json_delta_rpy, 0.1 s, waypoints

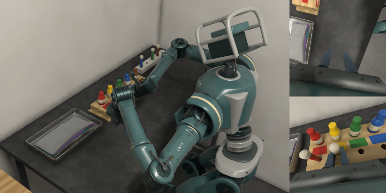R 520 68 61, 76 -3 -64, -4 -100 0, 15. L 307 361 171, 17 -20 -96, -98 1 -18, 38. Base. Camera -274 1147 1031, 42 -69 -58, -84 -54 4

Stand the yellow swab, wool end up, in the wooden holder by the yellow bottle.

{"right": {"position": {"x": 0.9, "y": -0.2, "z": -5.4}, "rotation": {"roll": -0.4, "pitch": 0.5, "yaw": -0.2}, "grip": 0.11}, "left": {"position": {"x": -0.4, "y": -0.6, "z": 0.2}, "rotation": {"roll": -0.1, "pitch": -0.1, "yaw": 0.0}}, "base": {"forward": 0.0, "left": -0.2, "turn_left": 0.0}}
